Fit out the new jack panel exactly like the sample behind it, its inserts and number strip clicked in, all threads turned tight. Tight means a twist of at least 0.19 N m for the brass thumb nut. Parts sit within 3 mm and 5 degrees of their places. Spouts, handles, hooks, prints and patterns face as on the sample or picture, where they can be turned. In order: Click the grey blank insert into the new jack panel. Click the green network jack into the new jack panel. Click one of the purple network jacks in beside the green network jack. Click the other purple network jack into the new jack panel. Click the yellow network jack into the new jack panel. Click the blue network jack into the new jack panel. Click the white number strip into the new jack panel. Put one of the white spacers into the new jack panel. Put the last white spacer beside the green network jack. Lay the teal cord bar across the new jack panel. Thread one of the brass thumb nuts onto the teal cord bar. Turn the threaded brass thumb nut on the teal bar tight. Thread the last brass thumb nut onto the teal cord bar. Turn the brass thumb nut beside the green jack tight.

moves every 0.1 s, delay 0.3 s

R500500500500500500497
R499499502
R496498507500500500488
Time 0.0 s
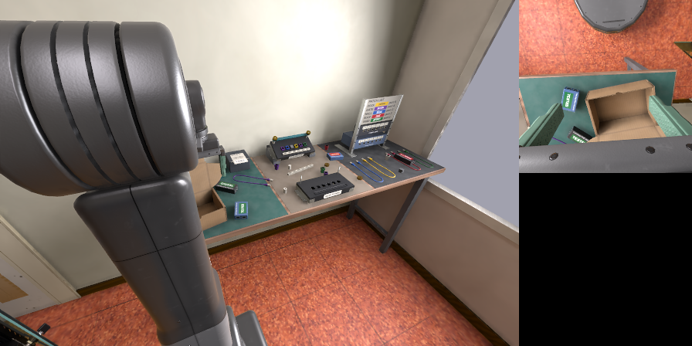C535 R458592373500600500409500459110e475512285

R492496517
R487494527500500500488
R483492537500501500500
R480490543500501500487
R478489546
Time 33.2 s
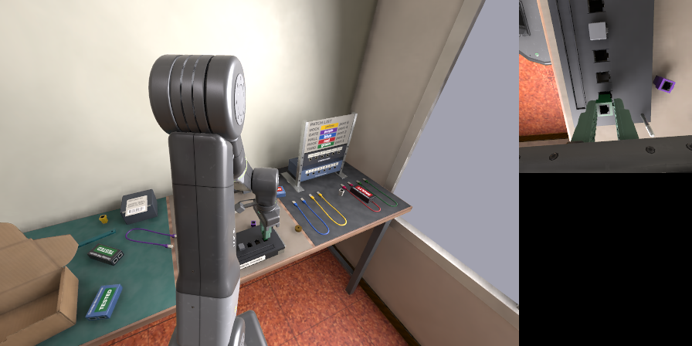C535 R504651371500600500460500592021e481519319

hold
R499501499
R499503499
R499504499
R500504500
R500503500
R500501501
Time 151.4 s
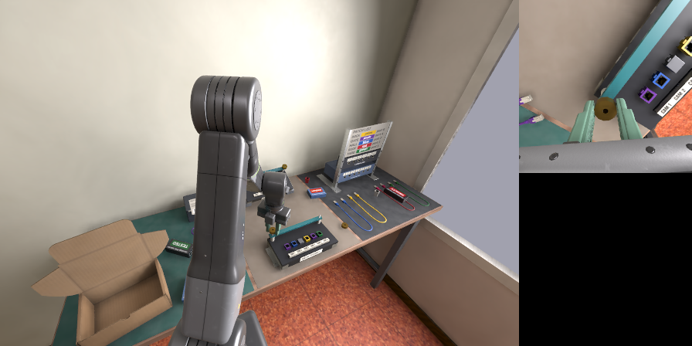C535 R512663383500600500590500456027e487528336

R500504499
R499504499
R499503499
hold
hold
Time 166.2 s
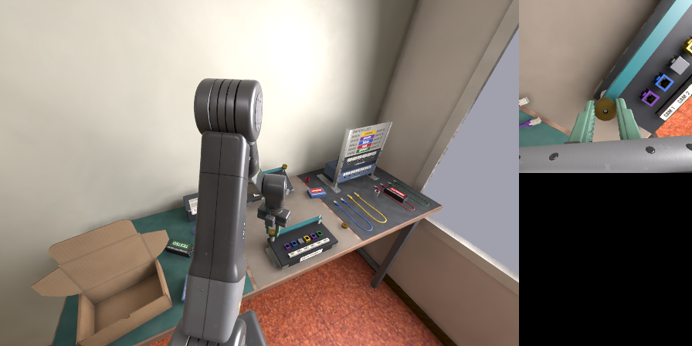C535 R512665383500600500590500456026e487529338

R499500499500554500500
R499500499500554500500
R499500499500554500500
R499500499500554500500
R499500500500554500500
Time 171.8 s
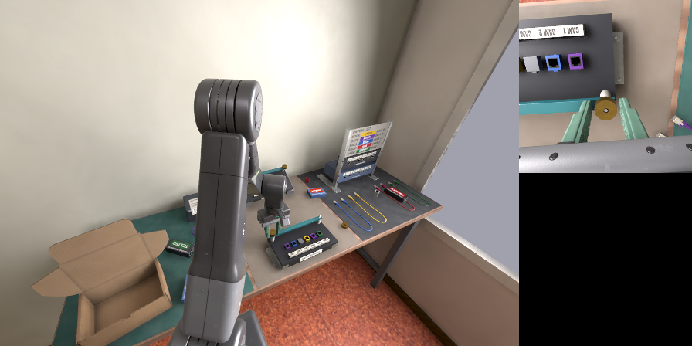C535 R512665383500600500415500448036e487529338

R500499499501446500500
R500499499501446500500
R499499499500446500500
R499499499500446500500
R499500499500446500500
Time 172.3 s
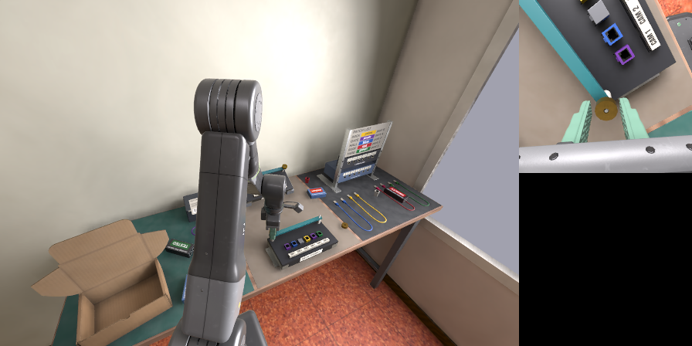C535 R512665383500600500501500400036e487529338

R500500498500450500464
R499499499500469500500
R499499499500489500500
hold
hold
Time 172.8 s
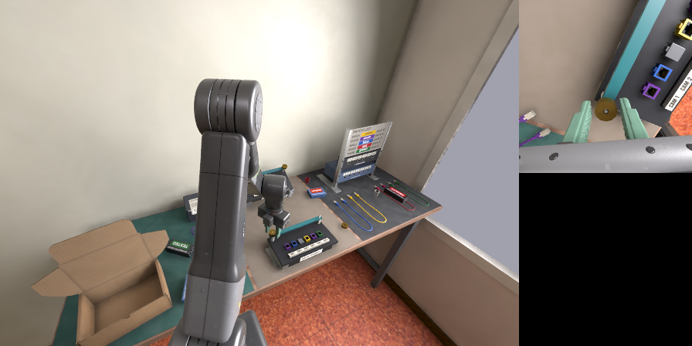C535 R512665383500600500585500447036e487529338

hold
R499499499500504500500
R499499499500523500500
R499499499500544500500
R499499499500552500500
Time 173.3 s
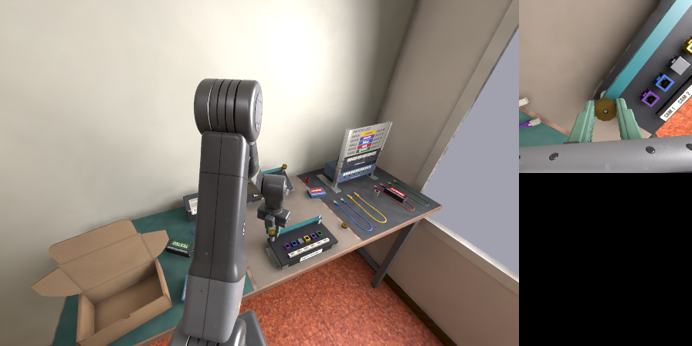C535 R512665383500600500589500455027e487529338

R499499499500553500500
R499499499500554500500
R499499499500554500500
R499499500500554500500
R499499500500554500500
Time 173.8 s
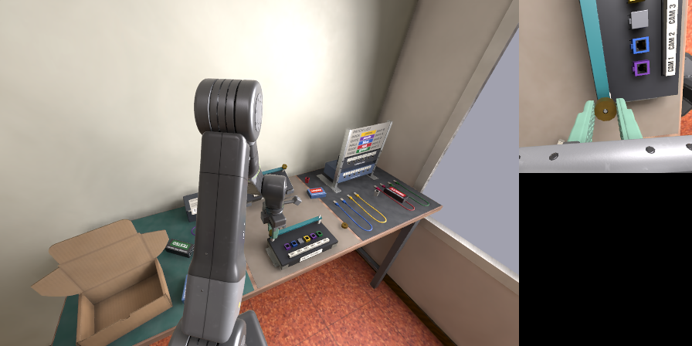C535 R512665383500600500526500403027e487529338

R499499500500554500500
R499499500500554500500
R499499500500554500500
R499499500500554500500
R499499500500554500500
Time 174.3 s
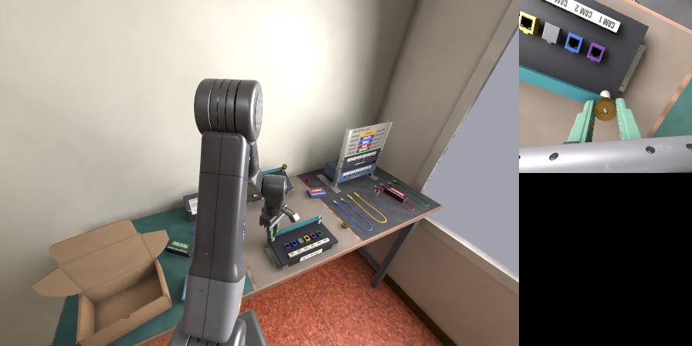C535 R512665383500600500430500428027e487529338

R499499500500554500500
R499499500500554500500
R499499500499554500500
R499499500499554500500
R500499500500554500500
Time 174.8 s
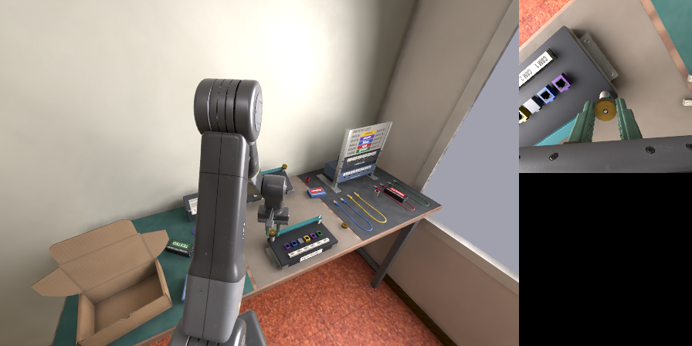C535 R512665383500600500403500523027e487529338

R500499500500554500500
R500499500500554500500
R500499500500554500500
R500499500500554500500
R500499500500554500500
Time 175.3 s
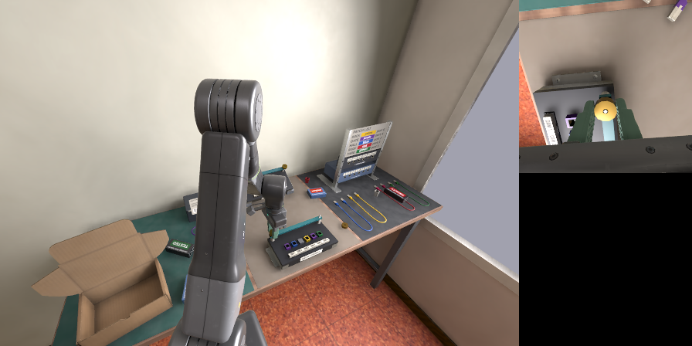C535 R512666383500600500469500595027e487529338

R500499499500554500500
R499499499500554500500
R499499499500554500500
R499499499500554500500
R500499499500550500500
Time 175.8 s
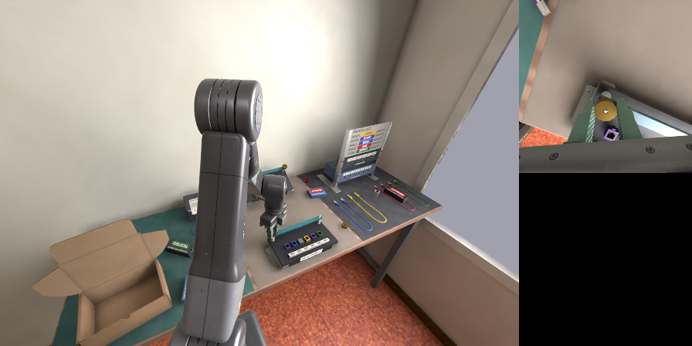C535 R512666383500600500566500575027e487529338

R500499499500531500500
hold
hold
R499499499500500500500
hold
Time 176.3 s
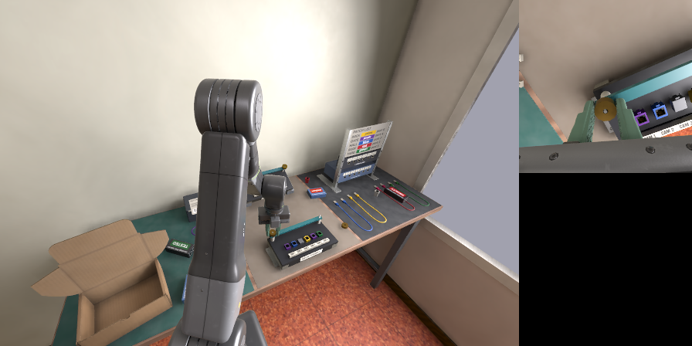C535 R512666383500600500600500507027e487529338

hold
R499499499500500500510
R499499499500500500508
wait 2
R500499499500496500500
R500500499500477500500
R499500499500458500500
R499499499500449500500
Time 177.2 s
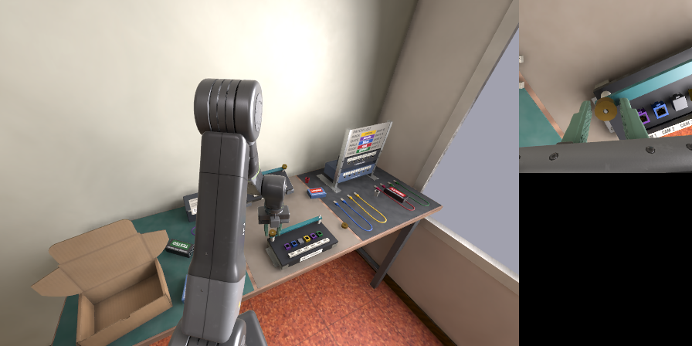C535 R512666383500600500600500506035e487529338

R500499499500447500500
R500499499500446500500
R499499499500446500500
R499499499500447500500
R500500499500447500500
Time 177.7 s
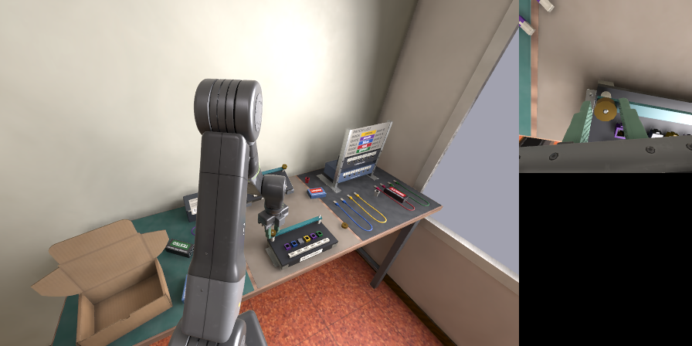C535 R512666383500600500569500572035e487529338

R500500499500447500500
R499499499500447500500
R499499499500446500500
R500499499500446500500
R500499499500447500500
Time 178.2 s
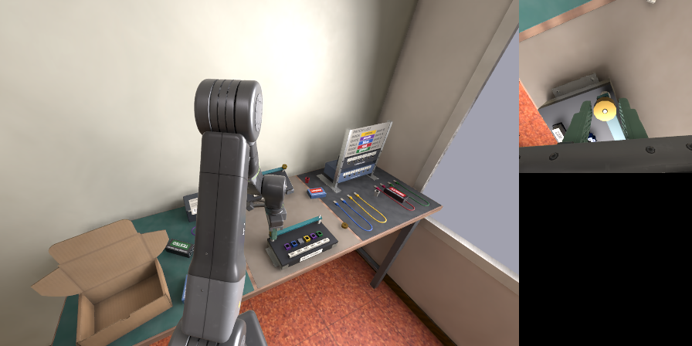C535 R512666383500600500475500597035e487530338

R499499499500447500500
R499499499500447500500
R500500499500447500500
R500500499500446500500
R499499499500450500465
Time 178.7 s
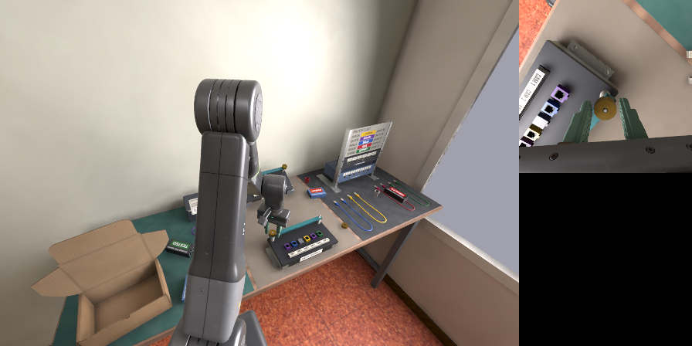C535 R512665383500600500404500530035e487529338

R499499499500469500500
hold
hold
hold
hold
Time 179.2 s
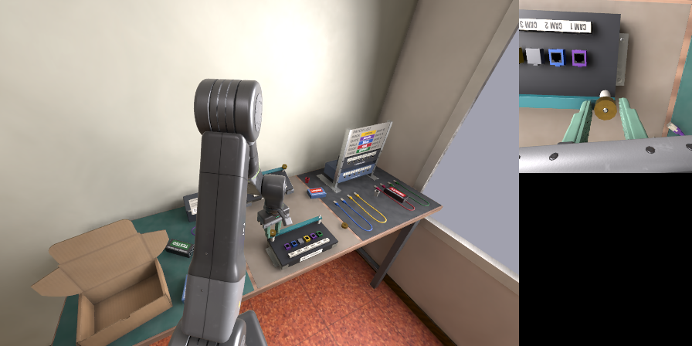C535 R512666383500600500416500446035e487529338

R500499499500503500500
R500499499500521500500
R500499499500541500500
R500499499500549500500
R500499499500550500500
R499499499500550500500
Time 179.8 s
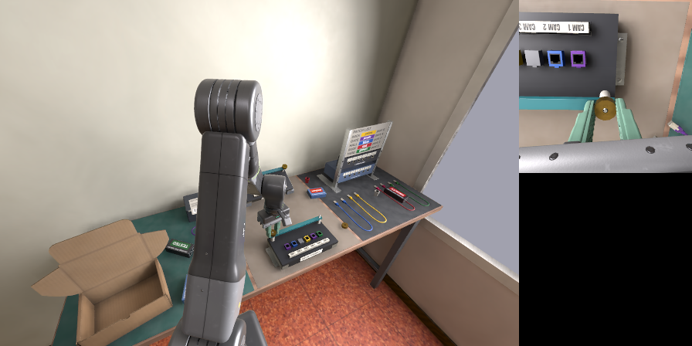C535 R512666383500600500410500457026e487529338

R499499499500550500500
R499499499500550500500
R499499499500550500500
R499499499500551500500
R499499499500549500500
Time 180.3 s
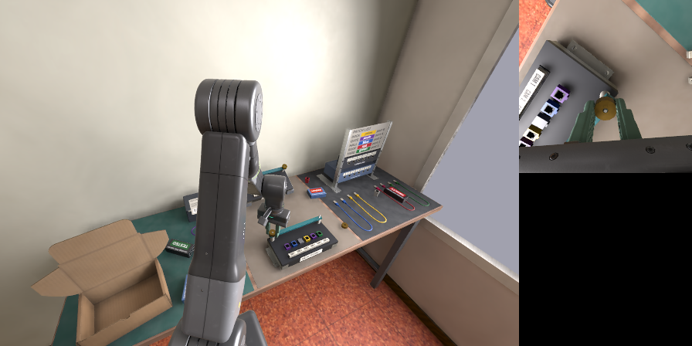C535 R512666383500600500412500548026e487529338

R499499499500542500500
R499499499500535500500
R499499499500528500500
R499499499500521500500
R499499500500513500500
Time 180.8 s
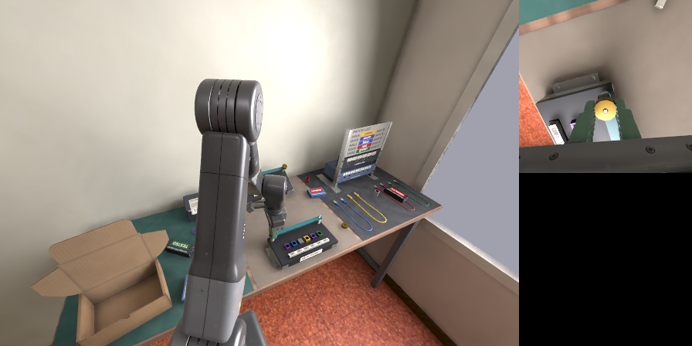C535 R512666383500600500483500598025e487529338

hold
hold
R499499499500502500510
hold
hold
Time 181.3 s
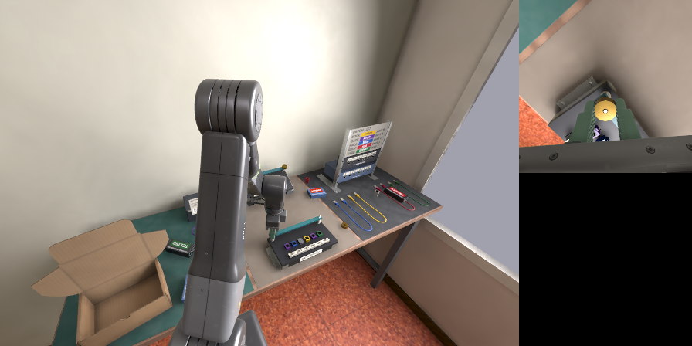C535 R512666383500600500513500599025e487529338

hold
hold
hold
hold
hold
R500493499
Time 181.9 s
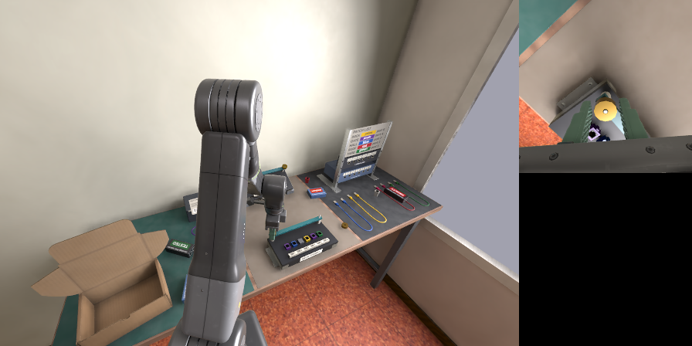C535 R512666383500600500515500599035e487529338

R502485500500498500500
R512480503500491500500
R523480505500483500500
R533487508500473500500
R537495509500465500503
R536500509500461500500
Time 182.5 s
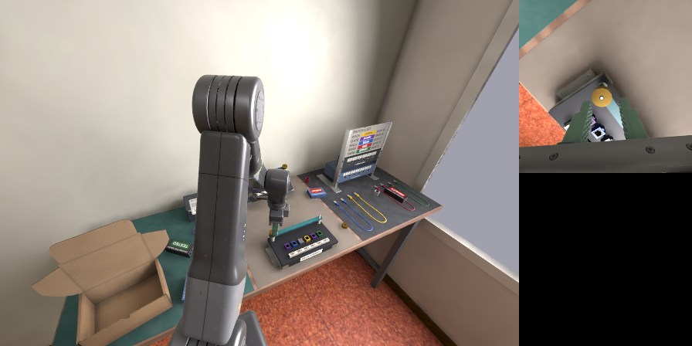C535 R516659384500600500505500600035e488527335

R533500508500460499500
R531499508501461499500
R529500507500461500500
R528500507500460500500
R527499507500460500500
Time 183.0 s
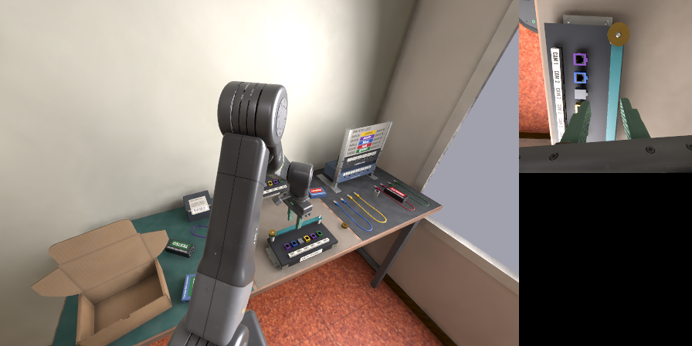C535 R535657389500600500441500581038e497530337

R527499506501461499500
R527500506501461499503
R527499507500461500500
R527499507500461500500
R527499506500460499500
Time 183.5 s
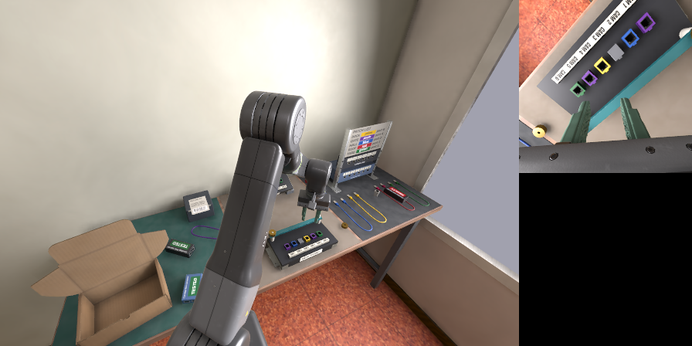C535 R550657393500600500402500519038e506535341

R527499506500460499500
R528499507500461500500
R530500508500461500500
R532499508501461500500
R534499509501461500503
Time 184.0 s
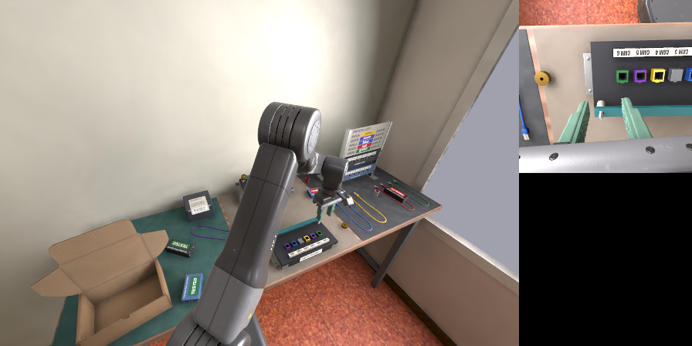C535 R566657398500600500415500447041e514541344

R537501509500461500500
R537506510500463499500
R528519507501476499500
R515530503501489500500
R506527500
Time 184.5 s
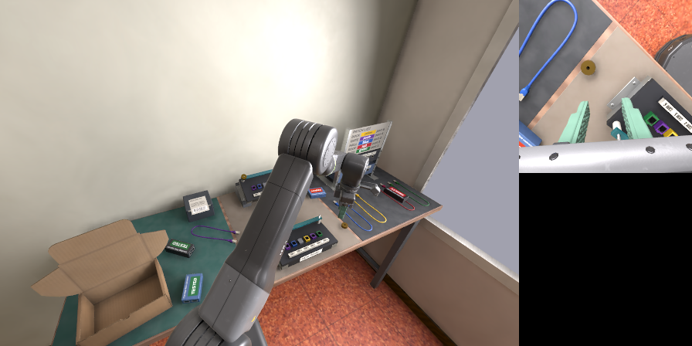C535 R585658403500600499474499404043e524551348

R501517500
R499508499
hold
hold
hold
